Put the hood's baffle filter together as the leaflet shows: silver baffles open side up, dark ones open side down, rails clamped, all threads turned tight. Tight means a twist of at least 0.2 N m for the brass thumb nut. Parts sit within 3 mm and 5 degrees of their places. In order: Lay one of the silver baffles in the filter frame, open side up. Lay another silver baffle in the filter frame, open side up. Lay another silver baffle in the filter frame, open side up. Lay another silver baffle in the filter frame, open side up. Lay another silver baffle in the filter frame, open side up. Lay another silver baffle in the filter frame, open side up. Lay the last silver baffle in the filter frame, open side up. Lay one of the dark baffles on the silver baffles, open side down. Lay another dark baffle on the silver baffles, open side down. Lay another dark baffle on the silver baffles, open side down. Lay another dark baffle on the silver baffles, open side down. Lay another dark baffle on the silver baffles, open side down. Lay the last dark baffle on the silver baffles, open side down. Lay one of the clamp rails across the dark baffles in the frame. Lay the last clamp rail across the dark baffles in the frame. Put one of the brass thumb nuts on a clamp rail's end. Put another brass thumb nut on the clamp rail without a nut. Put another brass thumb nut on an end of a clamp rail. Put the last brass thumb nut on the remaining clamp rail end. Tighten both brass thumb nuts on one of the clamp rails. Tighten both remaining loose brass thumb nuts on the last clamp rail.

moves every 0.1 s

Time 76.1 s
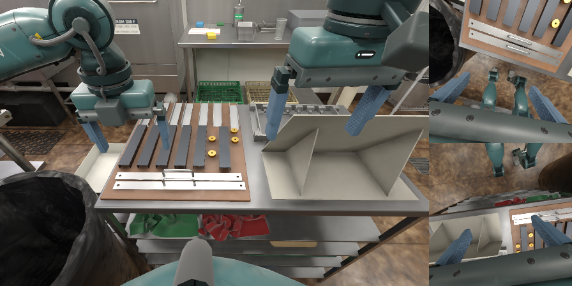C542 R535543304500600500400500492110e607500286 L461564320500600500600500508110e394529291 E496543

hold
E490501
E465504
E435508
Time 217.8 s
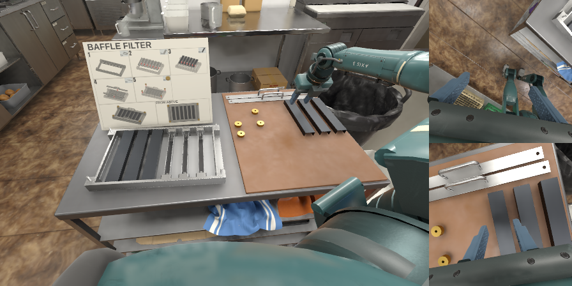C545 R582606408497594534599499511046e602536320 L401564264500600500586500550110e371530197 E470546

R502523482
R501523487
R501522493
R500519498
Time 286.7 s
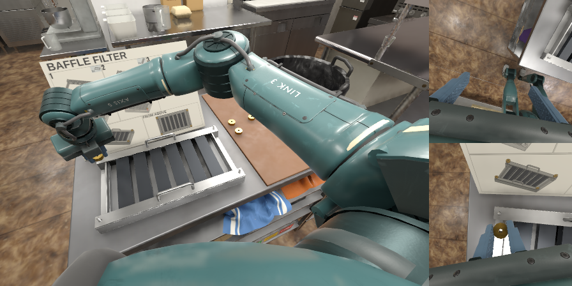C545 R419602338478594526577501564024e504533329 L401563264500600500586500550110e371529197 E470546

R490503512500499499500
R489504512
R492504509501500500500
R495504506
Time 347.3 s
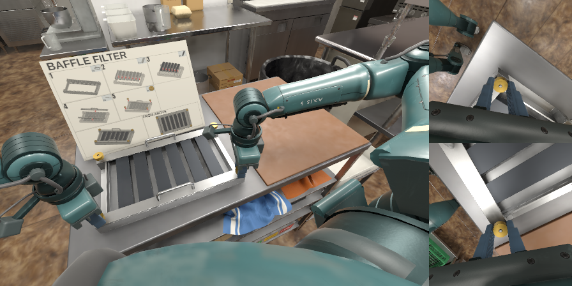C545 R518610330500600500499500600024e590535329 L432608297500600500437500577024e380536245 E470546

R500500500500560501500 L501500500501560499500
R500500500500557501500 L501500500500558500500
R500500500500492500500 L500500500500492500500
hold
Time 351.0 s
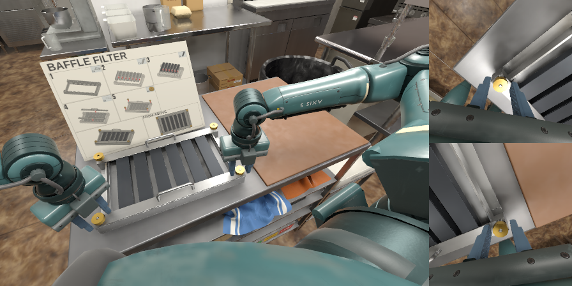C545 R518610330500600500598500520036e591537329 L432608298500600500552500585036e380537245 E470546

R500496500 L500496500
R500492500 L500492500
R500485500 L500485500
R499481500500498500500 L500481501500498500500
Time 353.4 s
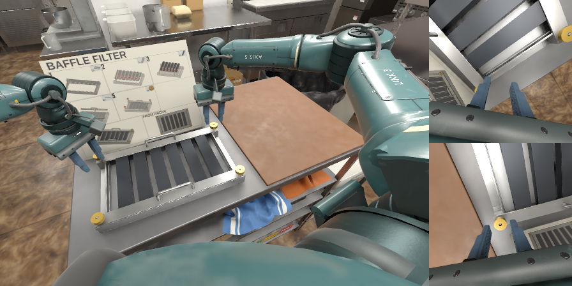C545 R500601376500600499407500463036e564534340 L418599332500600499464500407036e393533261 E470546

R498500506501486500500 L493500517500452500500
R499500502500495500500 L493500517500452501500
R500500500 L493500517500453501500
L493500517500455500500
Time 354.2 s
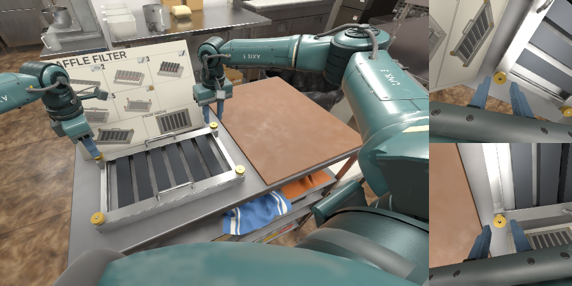C545 R499601376500600500411500455036e563534340 L414599343500600500563500422036e402534269 E470546

L499500500
hold
R500502500 L500501500500500500497
R501510500500501500500 L501509500
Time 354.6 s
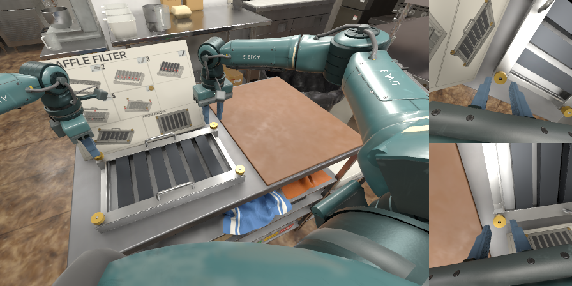C545 R499602377500600500410500455036e563534340 L414600343500600500563500422033e402534269 E470546

R501518501 L500517501
R500520501 L500519501
R500518500500504500464 L500516500500505499467
R500510500501525500500e499501500 L500509499500525499500
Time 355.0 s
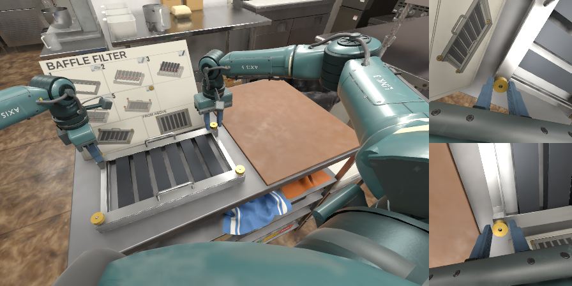C545 R500610377500600500407500463028e562537341 L414607343500600500556500417025e402538270 E470546

R500503500500548500500e500496500 L500503500501547500500
R500501500500558501500 L500503500500558500500
R499501500500560500500 L500503500500561499500
R499501500500560500500 L500503500500561499500
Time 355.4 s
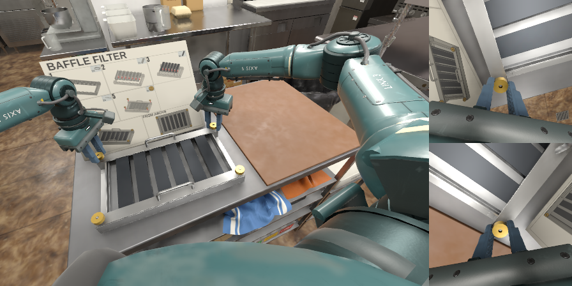C545 R500610377501600500411501546026e562537341 L413607343500600500475500403024e402539270 E470546

R499501500500560501500 L500503500500561499500
R499501500500559501500 L500503500500560499500
R498501500500559501500e501497500 L500503500500560499500
R498501501500560501500 L500503500500560499500
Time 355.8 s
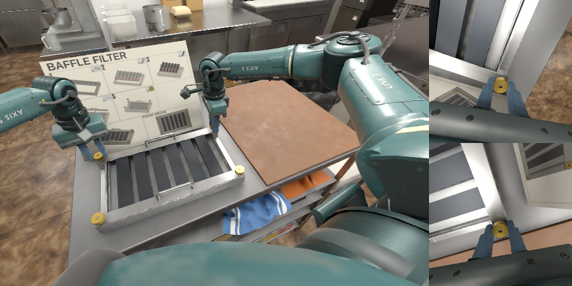C545 R500610377501600500480500598026e562537341 L413607344499600500409499459024e403540270 E470546

R498501501500559501500 L500503500500560499500
R498501501500560501500 L500503500500561498500
R498501502501560501500 L500503499500560498500
R498501502501560501500 L500503499500560499500
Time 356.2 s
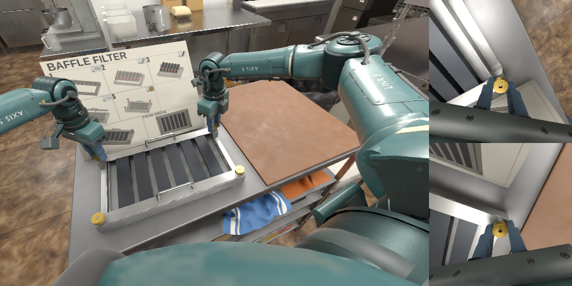C545 R500610376500600500564500577026e562537341 L414607344499600500411499545024e402541270 E470546

R498501502500560501500e499498501 L500503500500561499500
R498501503500560500500 L500503500500561499500
R498501503501560500500 L499503500500560499500
R499501503501559501500 L499503500500559499500
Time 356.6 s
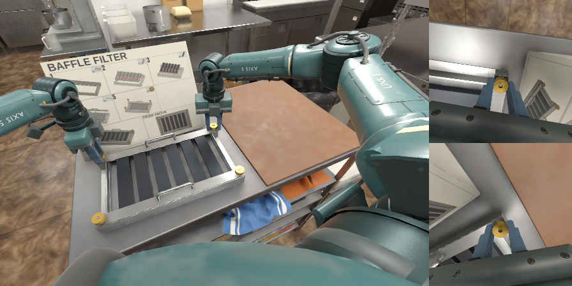C545 R500610376500600500600500498026e562536341 L414607344499600501480499598024e402542270 E470546

R499501503501560501500e499497500 L499503500500561499500
R499501503500560500500 L499503500499561499500
R500501503500560500500 L499503500500560499500
R500501503501560500500 L499503500500560499500
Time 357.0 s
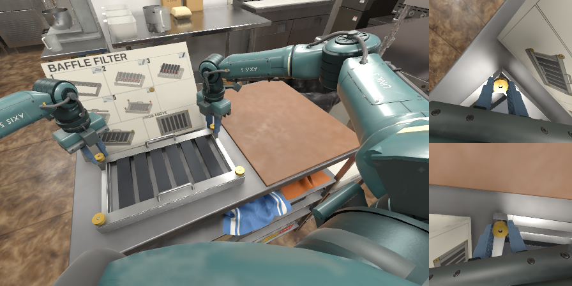C545 R499611376500600500561500420026e562536341 L414608343500600500564500577024e402542270 E470546

R500501503500555500500 L499503500500556500500
R500501502500535500500 L499503500500536500500
R500501502501513500500
hold
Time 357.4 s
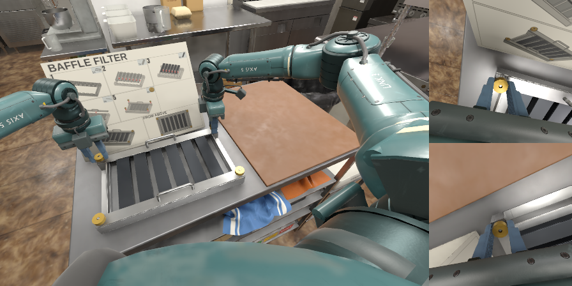C545 R499611376500600500522500402026e562536341 L414608343500600500590500543024e402543270 E470546

hold
L500501501
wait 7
R501501502500496500510 L500501501500496500510
R501501502500475500507 L500501501500476500509
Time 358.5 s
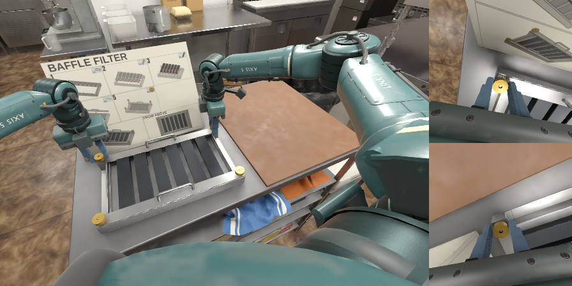C545 R500611377500600499528499404035e562536341 L414608343500600500587500549032e402543269 E470546

R500500500501452500500 L500501500499453500500
R500499499501442500500 L500500499500442500500
R500500500500440500500 L500500500500440500500
R500500501500440500500 L499500500500440500500
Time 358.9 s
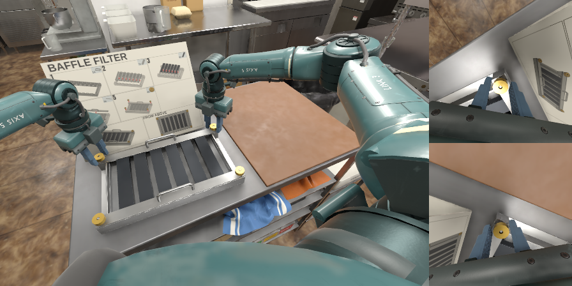C545 R500611377500600500591500459033e562537341 L414609343500600500520500598033e402543269 E470546

R500500500500440500500e499498501 L500500500500440500500
R500500499501440500500 L500500500500441500500
R499500500501440500500 L500500500499441500500
R500500500500441500500 L500499500499440501500
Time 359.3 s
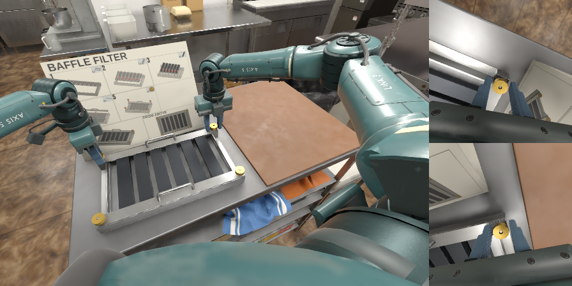C545 R499611377500600500589500546033e562537341 L414608343500600500436500577033e402543269 E470546

R500500500500441499500 L500500500500440501500
R501500500500440499500 L500500500500440501500
R500500500500440500500 L500500500500440500500
R500500500500440500500e500497500 L500500500500440500500
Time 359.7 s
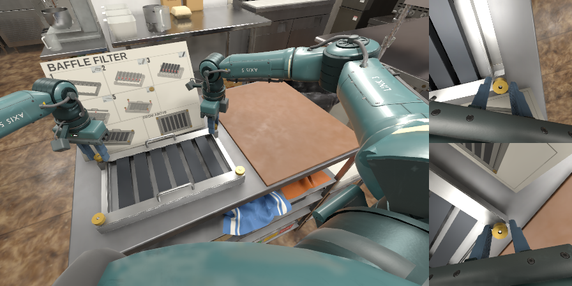C545 R500611377500600500520500598033e562538340 L414608343500600500400500498033e402542269 E470546

R500500500500440500500 L500500500500440500500
R499499500500440500500 L500500500499440500500
R500501500500441500500 L500501500499441500500
R500500500500440500500 L500500500499441501500
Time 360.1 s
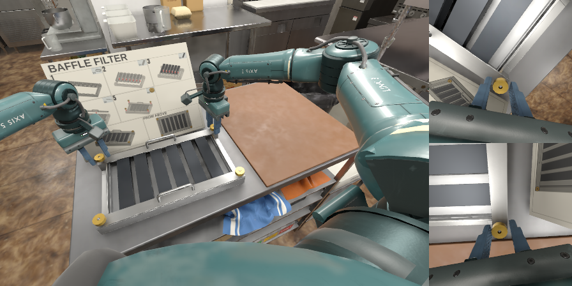C545 R500612377500600500436500577033e562539340 L414609343500600500439500421033e402543269 E470546

R500500500500440500500 L500500500500440501500
R500500500500440500500 L500499500500440501500
R500500500500441500500 L500500500499441500500e501495501
R500500500500440500500e500497500 L500500500499440500500
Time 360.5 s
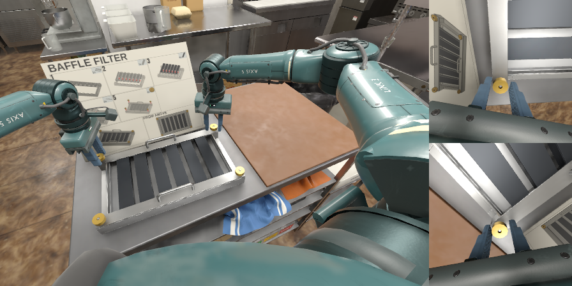C545 R500611377500600500400500497033e563539340 L414608343500600500525500403033e402541270 E470546

R500500500500448500467 L500500500500448500467
R500500500500491500500 L500499500500491500500
R500500500500535500500 L500500500500535500500
R500500500500555500500 L500500500500555500500
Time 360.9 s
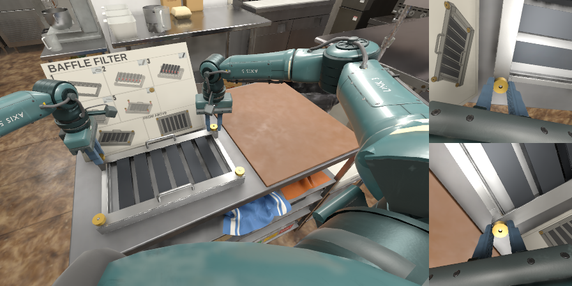C545 R500611377500600500400500502026e563539340 L413609343500600500519500402024e402541270 E470546

R499500500500560500500 L500500500500560499500
R499500500500560500500 L500500500500560499500
R499500500500560500500e500497500 L500500500501560499500
R499500500500560500500 L501500500501560499500
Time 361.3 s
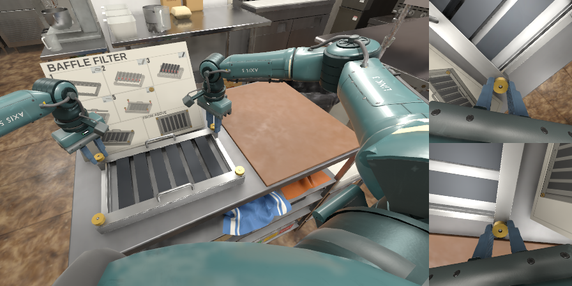C545 R500610377500600500440500580026e563538341 L413608343500600500435500424024e402541270 E470546

R498500500500560501500 L500500500501560499500
R498500500500559501500 L500500500500559499500
R498500501500559501500 L500500500500559499500
R498500501500560501500e498496501 L500500500501560499500
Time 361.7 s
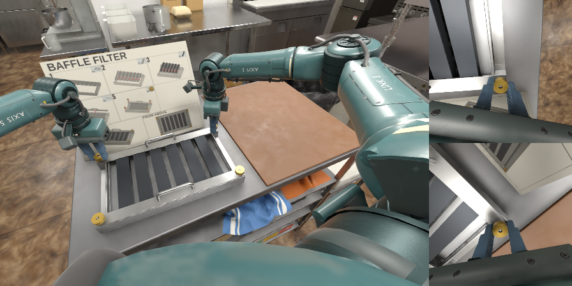C545 R500610376501600500524500597026e563538341 L414608343499600500400499502024e403542270 E470546

R498500501500560501500 L500500500500560499500
R498500502500560501500 L500500500500560499500
R498500502500560501500 L500500500500560499500
R498500502500560501500 L499500500500560499500
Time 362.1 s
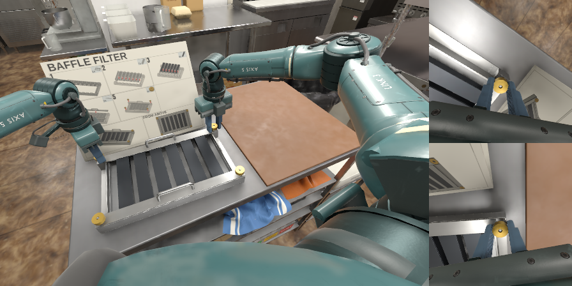C545 R500611376501600500591500542026e562537341 L414608343499600500440499580024e402542270 E470546

R498500502500560501500 L499500500500560499500
R499500503501560501500 L499500500499560499500
R499500503501560501500e499496501 L499500500499559499500
R499500503500560501500 L499500500500559499500
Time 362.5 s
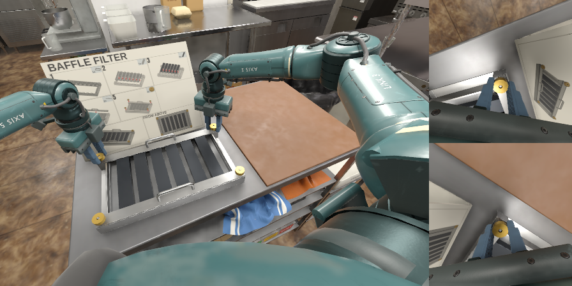C545 R500611376500600499589499455026e562537341 L414608343500600500525500597024e402543269 E470546

R500500503500560501500 L499500500500560499500
R500500502501560500500 L499500500500560499500
R500500502501556500500 L499500500500556500500
R500500502501535500500 L499500501500535500500
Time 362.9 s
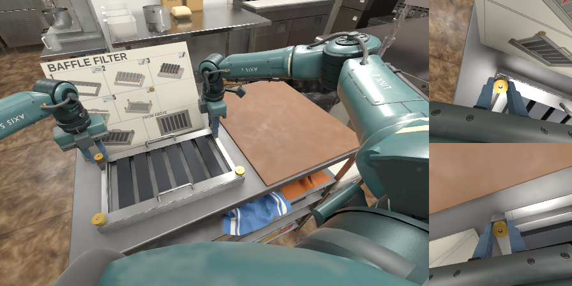C545 R499611376500600500527500404026e562537341 L414608343500600500588500547024e402543269 E470546

R501500502501513500500
L499500501500502500500
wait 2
L500500500500500500500
hold
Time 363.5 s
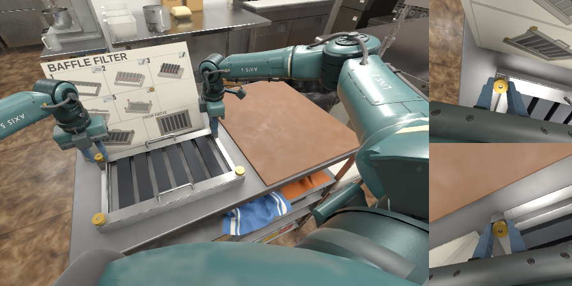C545 R499611376500600500522500402026e562537341 L414608343500600500591500542024e402543269 E470546

hold
hold
R501500502501475500510 L500500500500474500510
R501500501501450500507 L500500500500449500509
R500500501501440500500 L500500501500441500500
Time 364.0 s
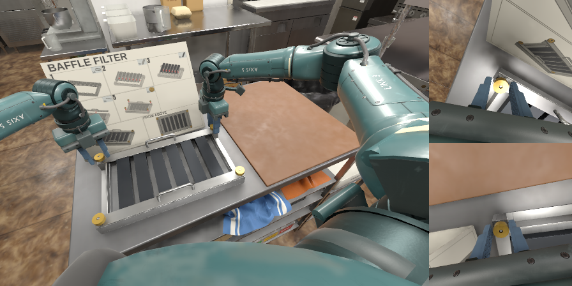C545 R500611377500600500555500416033e562537341 L414608343500600500569500572033e402543269 E470546

R500501500500440500500 L500500500500441500500
R500500500500440499500 L500500500499440500500
R500500500501441500500e499498501 L500500500499440500500
R499500500501440500500 L501500500500440500500
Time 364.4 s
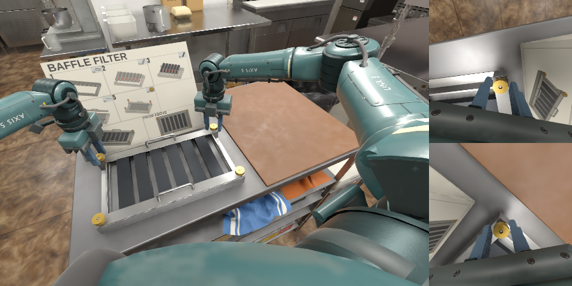C545 R500611376500600500600500491033e562537341 L414608343500600500487500599033e402543269 E470546

R500500500500440500500 L500500500500440501500
R500499500500441500500 L500500500500441501500
R501500500500441500500 L500500500500441500500
R500500500500440500500 L500500500500440500500
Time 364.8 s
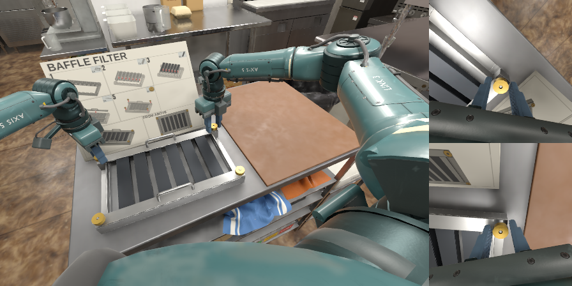C545 R500611376500600500569500572033e563538340 L414608343500600500414500551033e402543269 E470546

R500500500500440500500 L500500500499440500500
R500500500501440500500e499496501 L500500500499441500500
R500500500501441500500 L500500500500441501500
R499499500500441500500 L500499500500440501500e500495500
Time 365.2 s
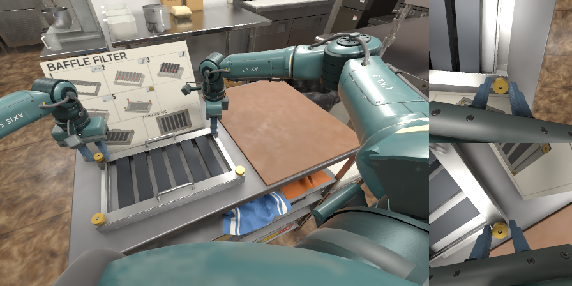C545 R499610377500600500486500599033e563537340 L414608343500600500406500465033e402543269 E470546

R500500500500441499500 L500499500500441500500
R500500500500440500500 L500500500499441500500
R500501500500440500500 L500501500499440500500
R500500500500441500500 L500500500500440501500
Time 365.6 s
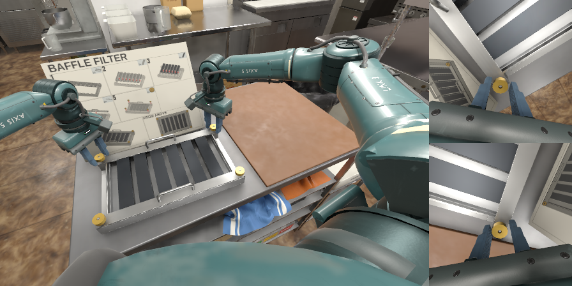C545 R499611377500600500414500551033e563538340 L414609343500600500469500405033e402543269 E470546

R500500500500441500500 L500499500500441501500
R500500500500440500500 L500500500500440500500
R500500500501448500467 L500500500499448500467
R500500500500490500500 L500500500499490500500
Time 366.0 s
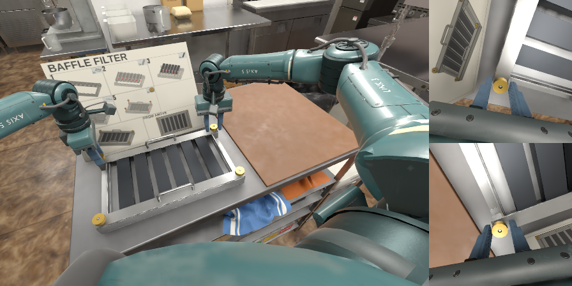C545 R499611377500600500405500469032e563539340 L414609343500600500551500414027e402542269 E470546

R500500500500535500500 L500500500500535500500
R500500500500555500500e498497501 L500500500501556499500
R499500500500559500500 L500500500501559499500
R499500500500561500500 L500500500500560499500
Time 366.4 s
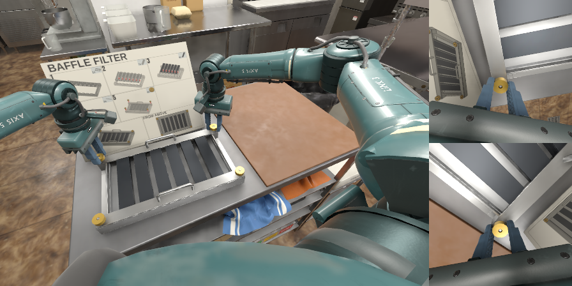C545 R500611377500600500406500535026e563538340 L414608343500600500487500401024e402543269 E470546

R499500500500561501500 L500500500500560500500
R499500500500560501500 L500500500501560499500
R498500500500559501500e498498501 L500500500500560499500
R498500500500559501500 L500500500501559499500
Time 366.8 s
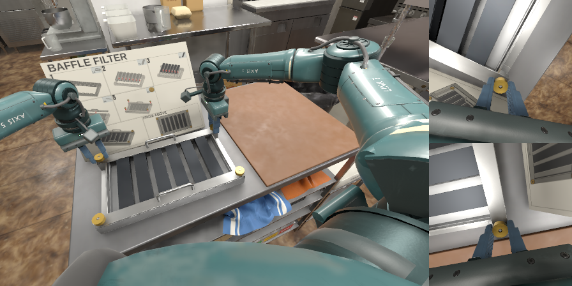C545 R500611376501600500469500595026e563538340 L414608343500600500414499449024e402543270 E470546

R498500501500560501500 L500500500501560499500
R498500501500560501500 L500500500500560499500
R498500501500560501500 L500500500500560499500
R498500501500559501500e500496500 L500500500500559499500
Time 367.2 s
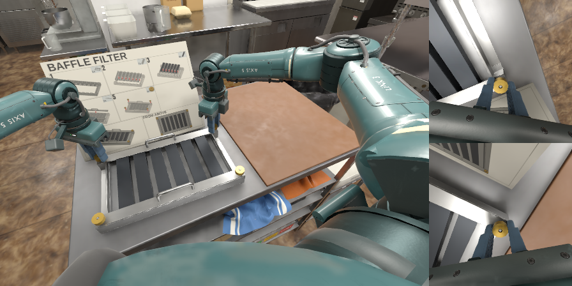C545 R500611376501600500555500583026e562538341 L414608343499600500407499536024e402543270 E470546

R498500502500560501500 L500500500500560499500
R498500502500560501500 L500500500500560499500
R498500502501560501500 L500500500500560499500
R499500502501560501500 L500500500500559498500
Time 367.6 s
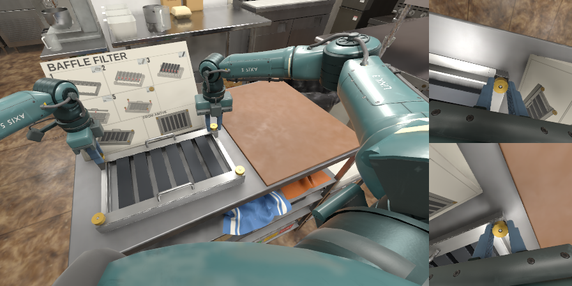C545 R500611376501600499600499509026e562537341 L414608343499600500470499595024e402543269 E470546

R499500502501560501500 L500500500499559499500
R499500502501560501500 L500500500500560499500
R499500502501560501500e500498500 L500500500500560499500
R500500502501560501500 L500500500500559500500
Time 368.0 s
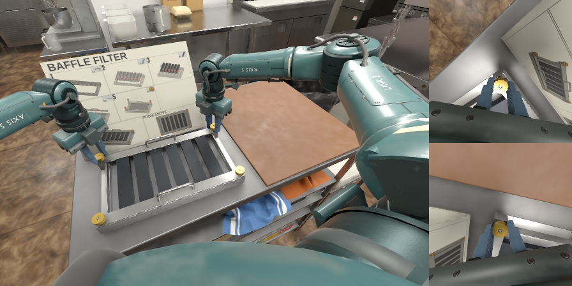C545 R500611376500600499569499427026e562537341 L414608343500600500556500583024e402544269 E470546

R500500502501555501500 L500500500500555500500
R500500502500534500500 L500500500500535500500
R500500502500513500500
L500500500500502500500
